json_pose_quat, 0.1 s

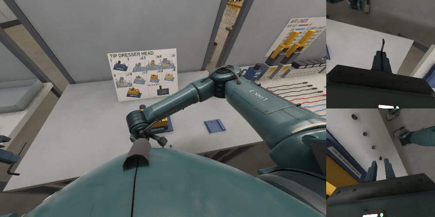R 301 34 902, 0 1 -100, -96 29 0, 22. L 276 422 1048, 0 0 -100, 0 100 0, 4. Base. Head -10 50. Camera 105 -13 1398, 63 -11 -77, -17 -99 0
{"right": {"position": [0.301, 0.034, 0.902], "rotation": [0.003, -0.594, 0.804, 0.003], "gripper": 0.022}, "left": {"position": [0.276, 0.422, 1.048], "rotation": [0.002, 0.002, -1.000, 0.002], "gripper": 0.004}, "base": [0.000, 0.000, 0.000], "head": [-0.173, 0.873]}

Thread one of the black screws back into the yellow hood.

{"right": {"position": [0.301, 0.035, 0.887], "rotation": [0.002, -0.676, 0.737, 0.003]}, "left": {"position": [0.277, 0.423, 1.048], "gripper": 0.000}, "head": [-0.175, 0.872]}
